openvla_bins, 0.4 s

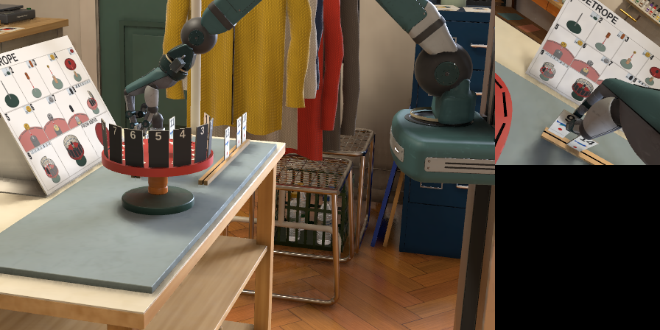R -230 -76 1755, -8 99 12, -95 -12 30, 0, tips 15 40 124, 16 53 126, 7 44 70. Camera 541, 2 -96 -28

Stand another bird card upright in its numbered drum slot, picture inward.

119 91 73 122 116 133 0 128 128 128 128 128 128 128 128 128
